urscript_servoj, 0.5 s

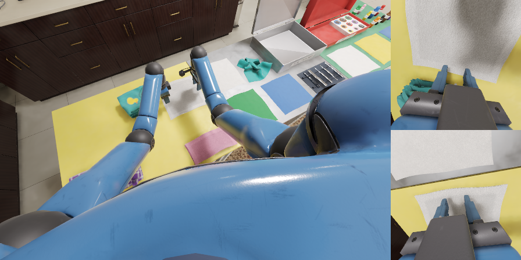R joints 0 36 67 -1 -99 81, 659 -219 865, 8 -1 -100, -98 -16 -8, 40. L joints -23 38 64 0 -96 -58, 626 -13 865, 9 -5 -100, -98 -16 -8, 40. Torso joints 653. Base. Camera 87 -19 1560, 38 -13 -92, -31 -95 0
servoj([0.0009, 0.6282, 1.1778, -0.0100, -1.7251, 1.4071]) # right
rq_move(146) # right
servoj([-0.3936, 0.6606, 1.1185, 0.0087, -1.6814, -1.0148]) # left
rq_move(146) # left
set_torso([0.653])
set_base([0.000, 0.000, 0.0000])

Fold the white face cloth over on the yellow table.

servoj([0.0093, 0.6939, 0.9704, -0.0003, -1.6654, 1.4016]) # right
servoj([-0.3830, 0.7265, 0.9089, 0.0397, -1.6088, -1.0256]) # left
set_base([0.000, 0.000, 0.0001])
